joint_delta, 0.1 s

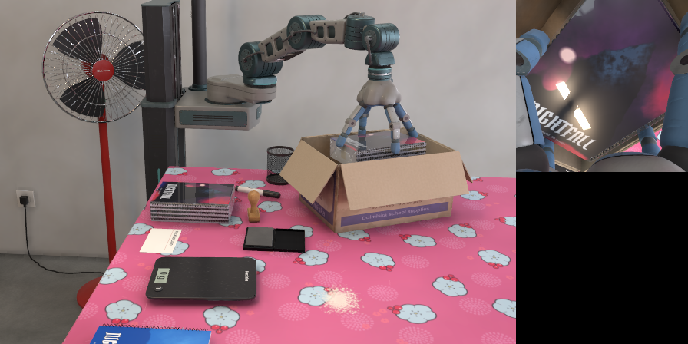R joints 43 10 57 36 -2 82 15, 516 -547 195, 5 -5 -100, 40 -91 7, 148, tips 0 -84 158, 108 0 151, 0 84 158, -110 0 149. Torso joints 574. Camera 295 -2091 658, -6 94 -34, 100 6 1

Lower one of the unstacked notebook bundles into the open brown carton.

R504492553489508483495485t500528503i497500502m500453501r506500504
